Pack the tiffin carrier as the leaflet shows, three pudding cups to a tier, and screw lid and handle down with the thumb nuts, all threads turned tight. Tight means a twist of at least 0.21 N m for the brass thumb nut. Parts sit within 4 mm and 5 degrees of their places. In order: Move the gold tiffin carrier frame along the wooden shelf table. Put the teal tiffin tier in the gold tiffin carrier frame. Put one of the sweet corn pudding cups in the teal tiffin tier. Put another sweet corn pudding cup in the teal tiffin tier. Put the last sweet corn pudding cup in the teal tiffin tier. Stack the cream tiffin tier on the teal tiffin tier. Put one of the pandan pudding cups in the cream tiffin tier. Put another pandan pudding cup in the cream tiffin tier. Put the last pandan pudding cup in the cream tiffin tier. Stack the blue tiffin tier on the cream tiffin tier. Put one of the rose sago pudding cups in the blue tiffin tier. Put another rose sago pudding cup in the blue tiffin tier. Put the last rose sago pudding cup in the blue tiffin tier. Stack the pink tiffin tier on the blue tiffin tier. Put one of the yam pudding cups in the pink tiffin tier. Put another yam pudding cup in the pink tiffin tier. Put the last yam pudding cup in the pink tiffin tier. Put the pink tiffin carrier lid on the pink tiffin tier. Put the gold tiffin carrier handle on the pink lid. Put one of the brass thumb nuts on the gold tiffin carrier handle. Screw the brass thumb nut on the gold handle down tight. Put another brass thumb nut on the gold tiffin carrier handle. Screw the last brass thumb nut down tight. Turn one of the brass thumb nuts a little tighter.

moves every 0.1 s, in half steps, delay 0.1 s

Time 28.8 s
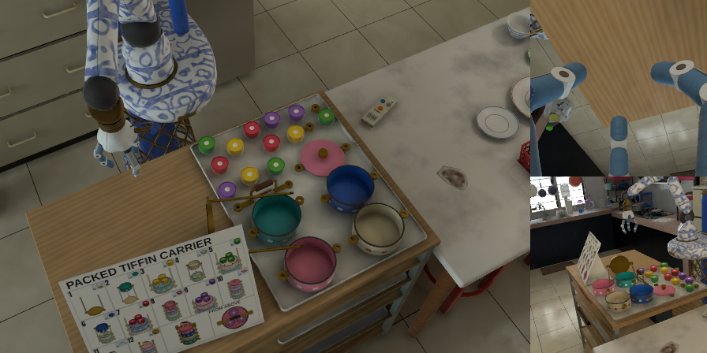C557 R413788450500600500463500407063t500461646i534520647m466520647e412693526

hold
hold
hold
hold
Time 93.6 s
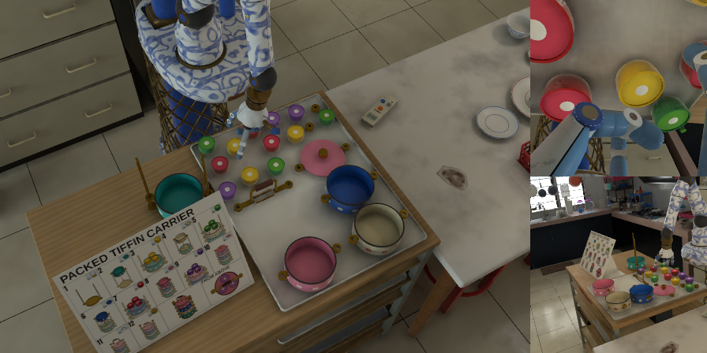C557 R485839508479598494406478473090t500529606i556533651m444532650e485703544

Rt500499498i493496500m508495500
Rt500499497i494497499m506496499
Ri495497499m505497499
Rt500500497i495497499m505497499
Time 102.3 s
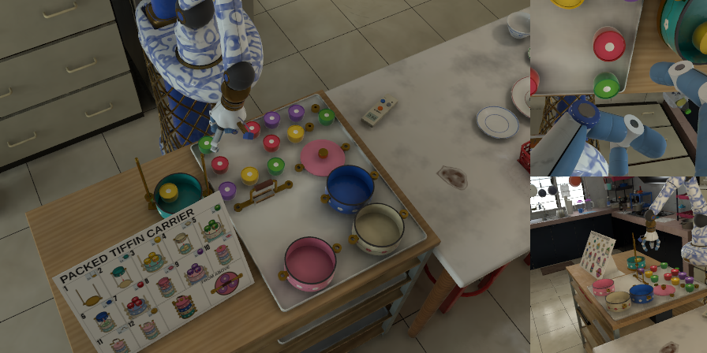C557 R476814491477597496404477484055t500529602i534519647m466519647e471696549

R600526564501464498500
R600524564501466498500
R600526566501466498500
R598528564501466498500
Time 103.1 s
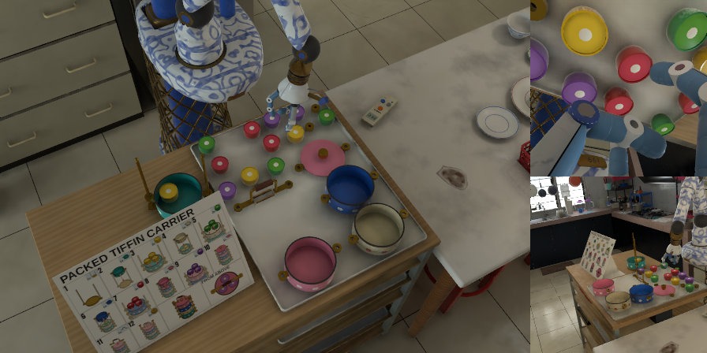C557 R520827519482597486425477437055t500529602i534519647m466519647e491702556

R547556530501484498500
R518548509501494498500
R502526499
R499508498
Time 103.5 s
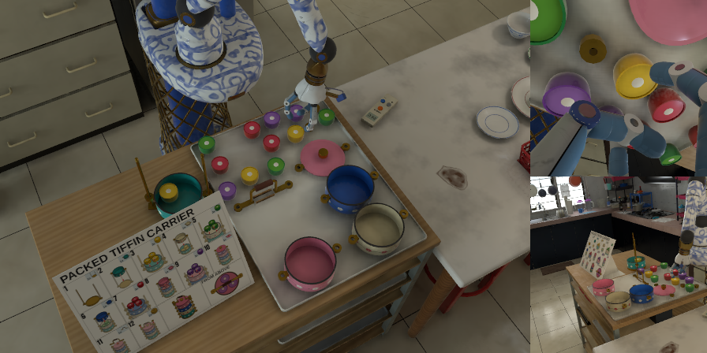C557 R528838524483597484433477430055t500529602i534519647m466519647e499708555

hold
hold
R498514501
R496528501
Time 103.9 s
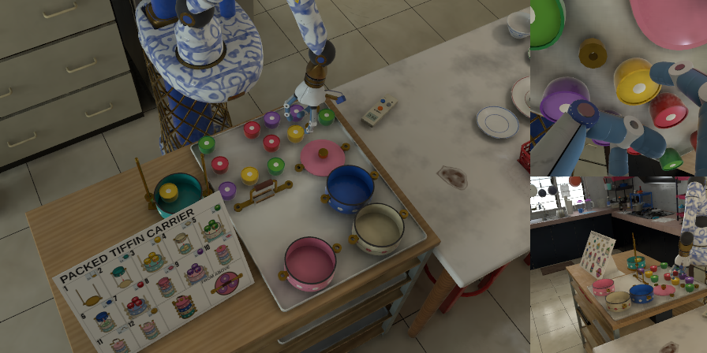C557 R528839524484597484432478430055t500529602i534519647m466519647e500709555

R493532496498500499500
R490526491
R493514494
R497504497
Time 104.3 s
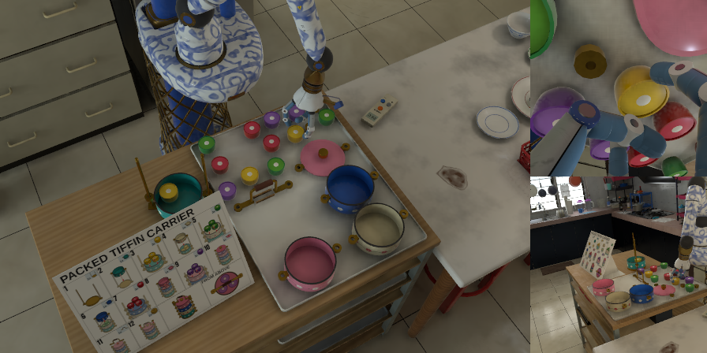C557 R527845524484597483432477430055t500529602i534519647m466519647e503712554

hold
R500500500
Ri494497500m506497500
hold
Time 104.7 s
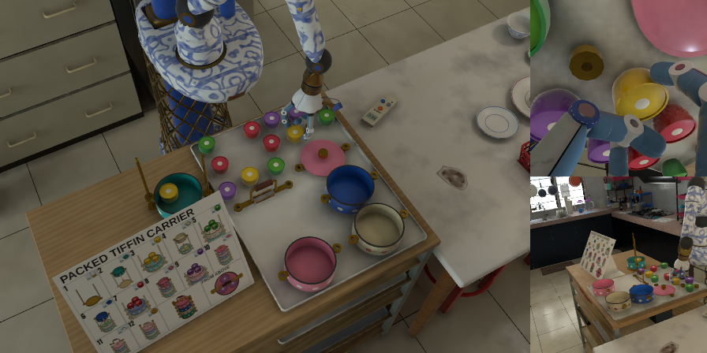C557 R527845523484597483432477430055t500529602i534519647m466519647e503712554

Ri494497500
Ri492496499m507497499
Ri489494498m510496498
Ri487493497m513495497
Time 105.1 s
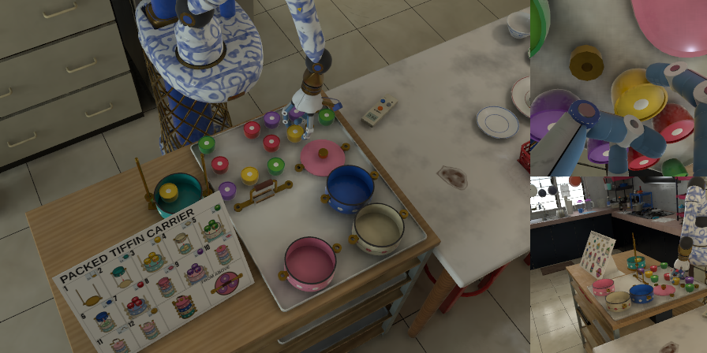C557 R527845523484597483432477430050t500529602i531516647m469517647e503712554

Ri485494495m516495495
Ri483496495m518496495
Ri482499495m519498495
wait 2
R498476499
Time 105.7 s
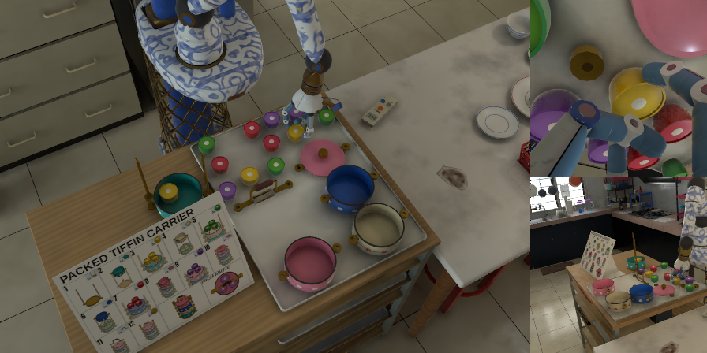C557 R527845523484597483432477430048t500529602i530514647m470515647e503712554

R493452496
R468440482500492500500
R440438464500482500500
R417450449502478501500
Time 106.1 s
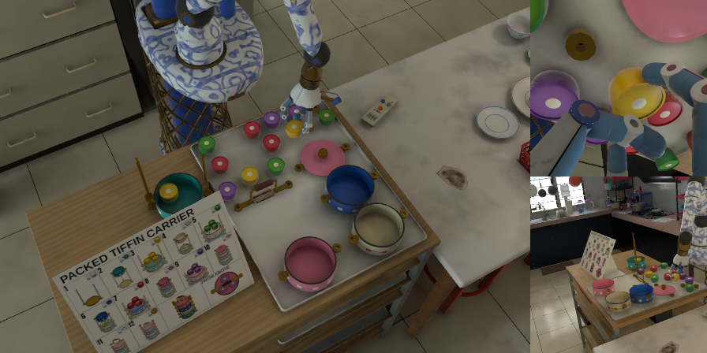C557 R524837521485597483434477428048t500529602i530514647m469515647e496706555

R403466441501474502500
R399478438499472502500
R397482439499472502500
R397482439499474502500
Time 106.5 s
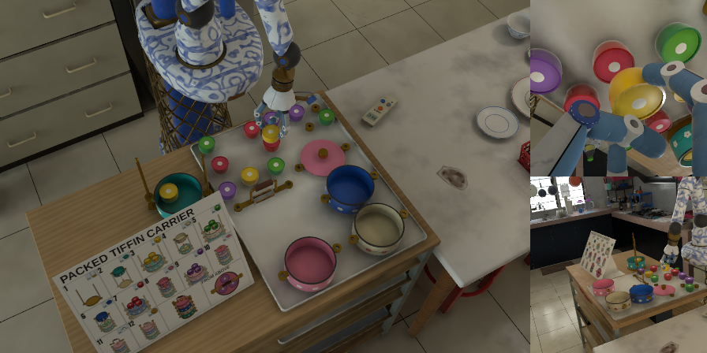C557 R504828509489598481449478417048t500529602i530514647m469515647e480698552

R397484439499472502500
R395486438499472502500
R394486440499474502500
R394484440499474502500e429496479
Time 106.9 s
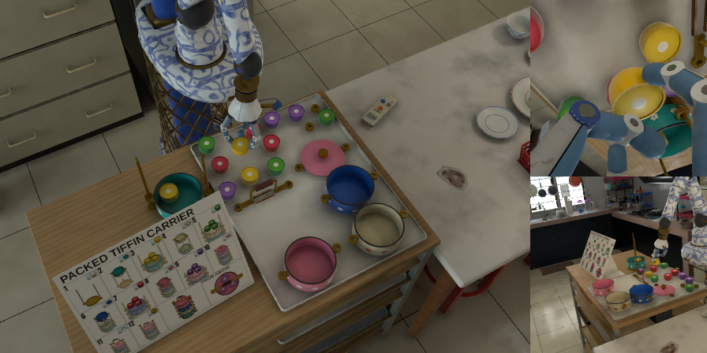C557 R478825494493598479470478407048t500529602i530514647m469515647e463694547

R394486440499474502500
R392488440499474502500
R396488436499474502500
R399490431500476500500
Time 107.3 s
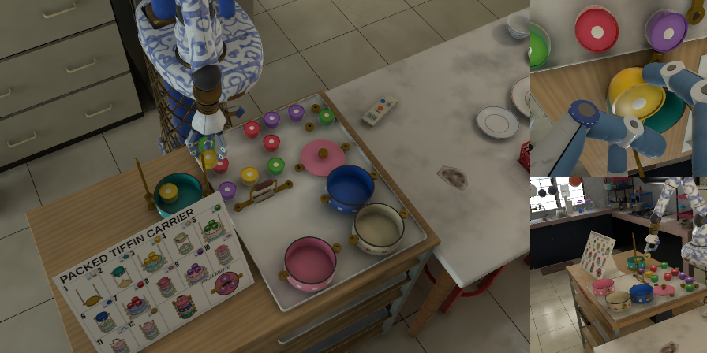C557 R456822481498598478489478403048t500529602i530514647m469515647e447695542

R408494423498478499500
R440508412498480501500
R472524411499484502500
R491536439
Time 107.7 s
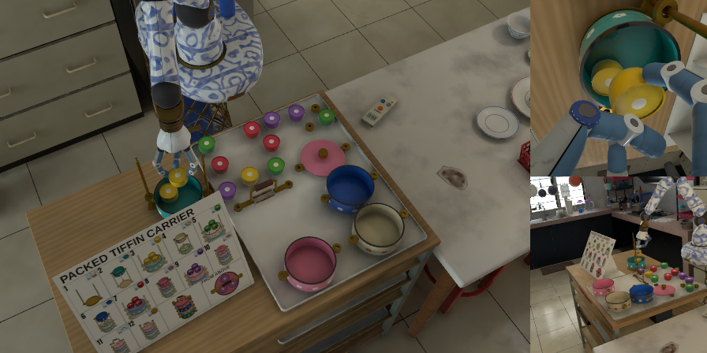C557 R440823463502598478505478403048t500529602i530514647m469515647e435703530

R497540476498498501500
R503524497
R504508501
hold
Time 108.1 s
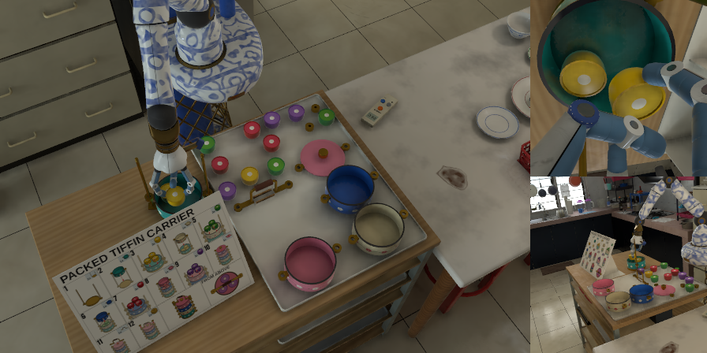C557 R439829457502598478507478403048t500529602i530514647m469515647e435706525

hold
R502512494
R505528489
R505540489
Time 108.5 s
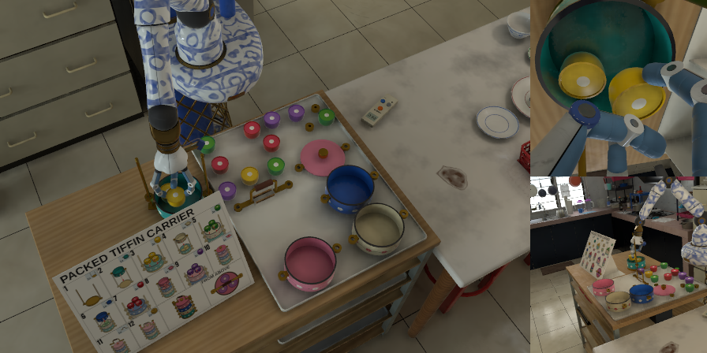C557 R439831456501597478507478403048t500529602i530514647m469515647e435708522

R502544494
R501536498
R501524498
R500512500
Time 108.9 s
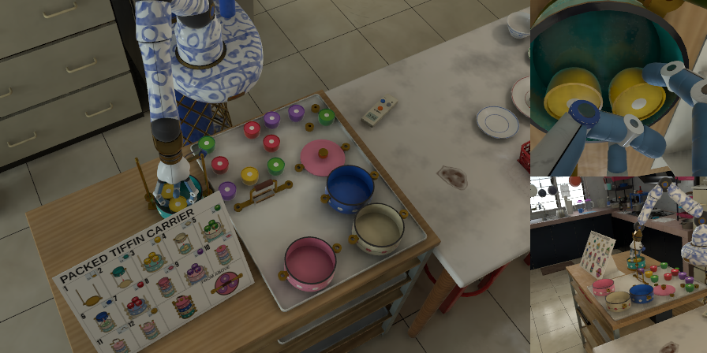C557 R440840455502598478507478403048t500529602i530514647m469515647e436713517

hold
hold
hold
Ri508505500m495503500
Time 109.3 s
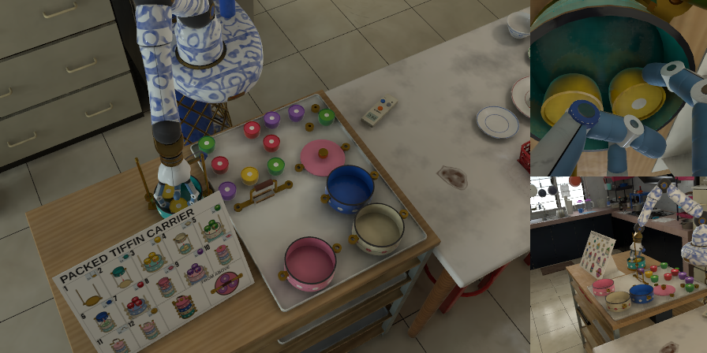C557 R440841455501597478507478403048t500529602i530514647m469515647e436713517

Ri510506500m492505500
Ri510506499m489506499
R500500500i510505499m494503500
Rm497501500
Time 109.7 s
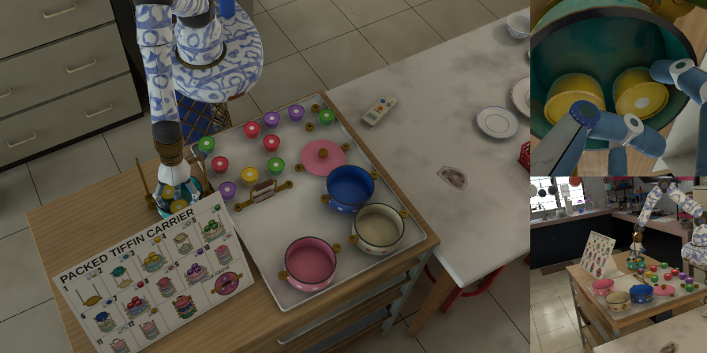C557 R440841455501597477507477403057t500529602i536519646m465519646e436713517

Ri506501501m499499501
Ri504499502m499497502
Ri501497502m500495502
Ri498495502m501495502
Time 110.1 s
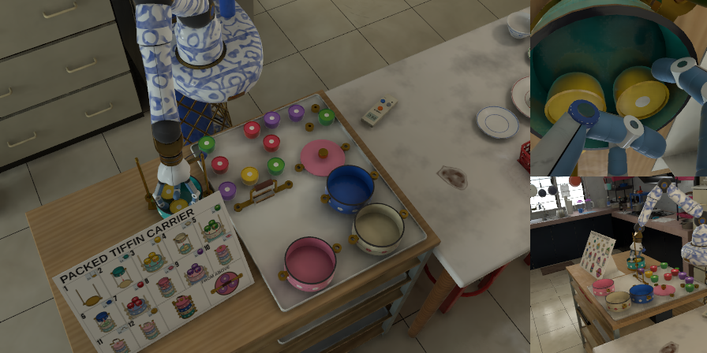C557 R440841455502597477507477403057t500529602i537518648m465516648e435713517

Ri495495502
Ri493497500m502501499
Ri497502499m500504498
R499496502i500505498m500505498
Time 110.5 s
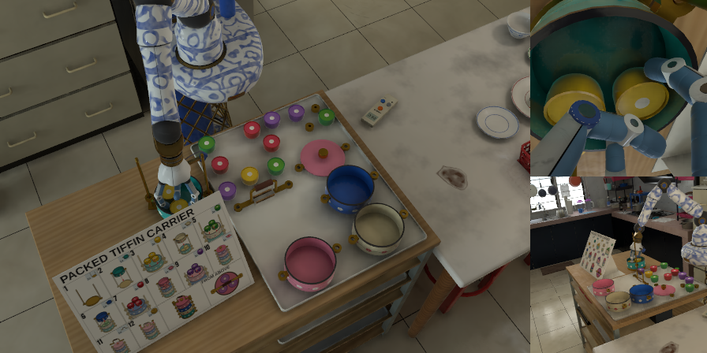C557 R440841455502597477507477403051t500529602i532514648m467515648e436713517

R499478504i502505498m499504499
R499458512500496500500
R494446534500480500500
R497450555502460501500i501501500
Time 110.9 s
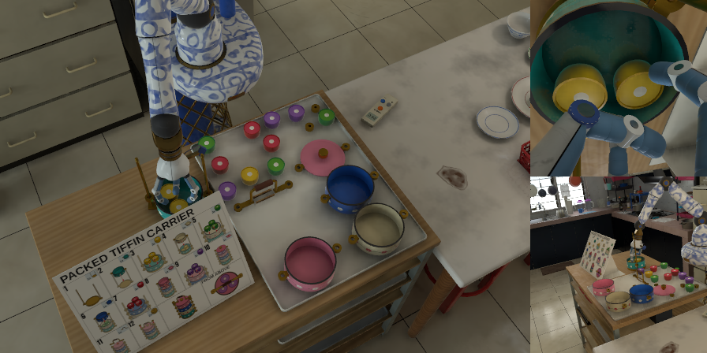C557 R439833459503597477513477404055t500529602i534519647m466519647e434708523

R522468569502446501500e459470557
R558488573502438499500e473480542
R584498568502436499500e493486525
R597502561501436498500m500501500
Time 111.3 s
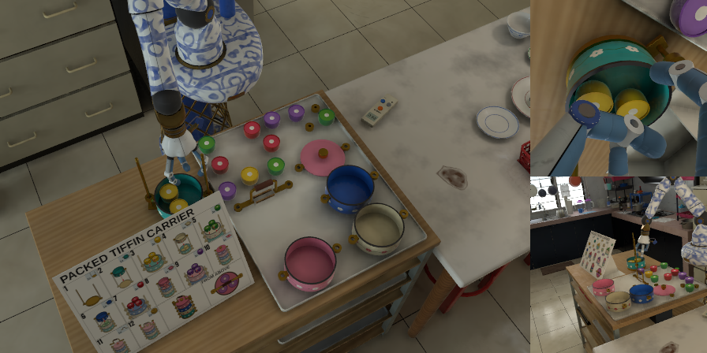C557 R450829474512597481553478418055t500529602i534519647m466519647e429702533

R603504548501436498500
R605508534502434499500
R603518519502436499500
R590530505501444498500
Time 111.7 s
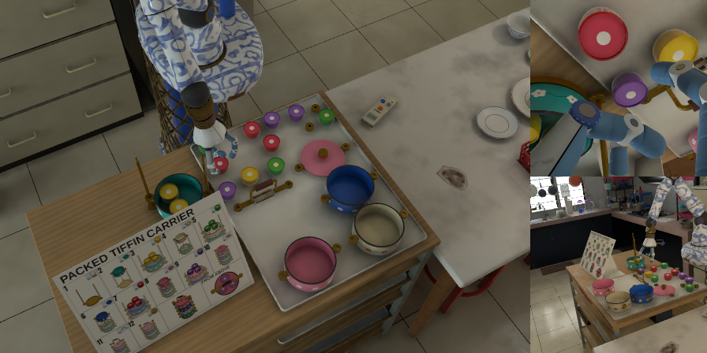C557 R473831482519597489585478452055t500529602i534519647m466520647e432704529

R556538502501466498500
R520540502500486500500
R504526501
hold
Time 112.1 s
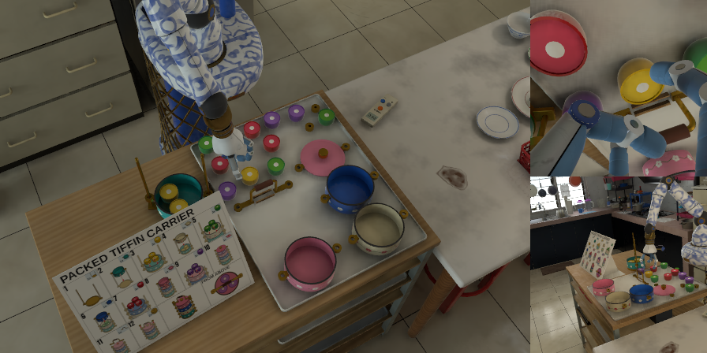C557 R480838482521598493592478467055t500529602i534519647m466520647e435709522

hold
hold
R502512499
R507526496
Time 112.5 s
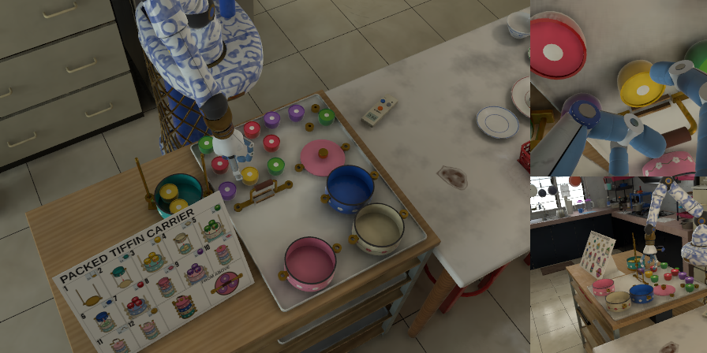C557 R480840482521597492592478467055t500529602i534519647m466520647e436710520

R512530493
R514526496
R509514498
hold
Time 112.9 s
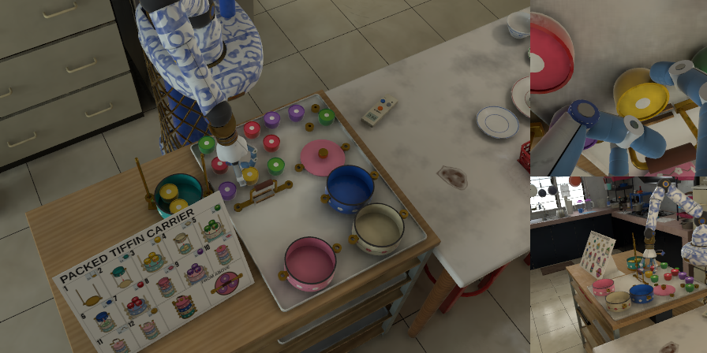C557 R483845481521597493592478467055t500529602i534519647m466520647e439713516

hold
R500500500i494497500m506496500
hold
hold
Ri492496499m506497499
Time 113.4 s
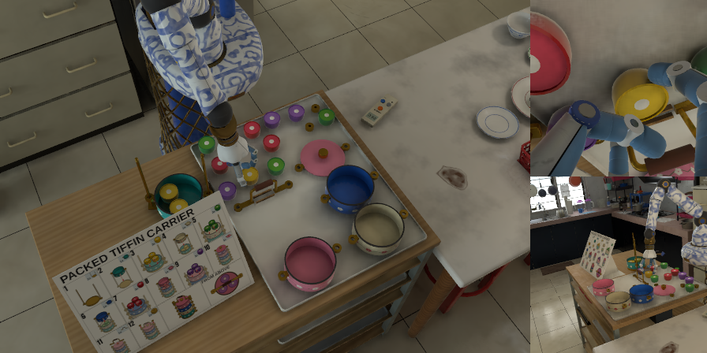C557 R483845481521597492592478467051t500529602i532518647m469517647e440713516

Ri488495498m509496497
Ri486495497m512495496
Ri485496497m515496496
Ri484496496m518497495
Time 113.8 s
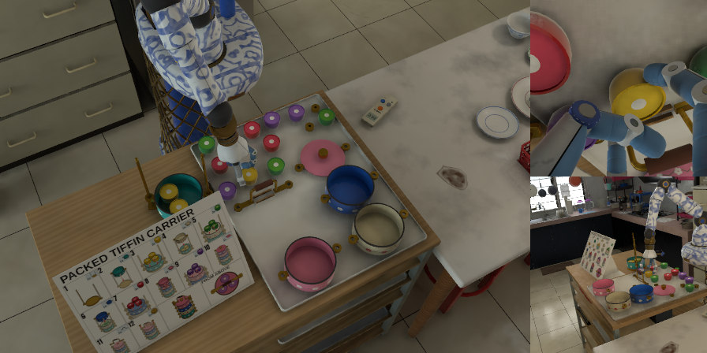C557 R483845481521597492592478467048t500529602i530515647m469515647e440713516

Ri483497495m519500495
hold
hold
R500478500
